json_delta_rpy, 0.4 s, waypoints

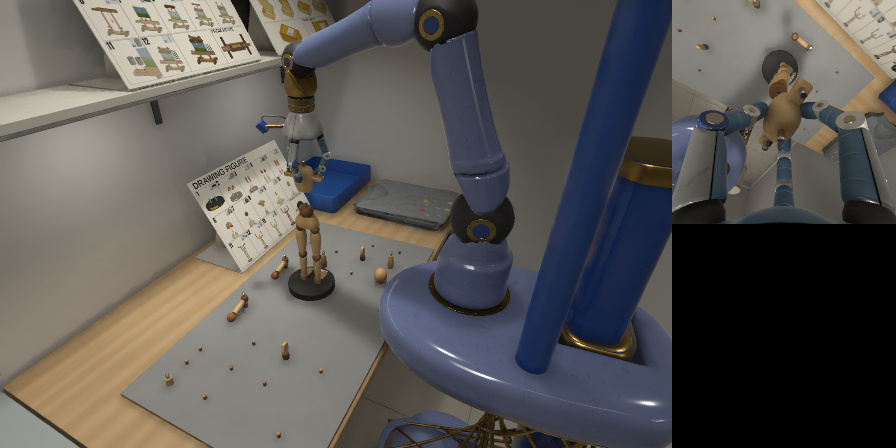R 472 -90 1145, 3 0 -100, 0 -100 0, 39, tips 0 -29 146, 24 14 146, -23 14 146. Base. Camera 44 690 1514, 35 -79 -50, -92 -40 -3

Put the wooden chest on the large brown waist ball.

{"arm": {"position": {"x": -2.4, "y": 5.7, "z": -15.6}, "rotation": {"roll": 0.0, "pitch": 0.8, "yaw": -1.7}, "grip": 0.17, "thumb": {"thumb_x": 0.0, "thumb_y": 11.3, "thumb_z": -3.8}, "index": {"index_x": -11.0, "index_y": -10.0, "index_z": -5.0}, "middle": {"middle_x": 10.0, "middle_y": -8.0, "middle_z": -5.0}}, "base": {"forward": 0.0, "left": -0.1, "turn_left": 0.0}}
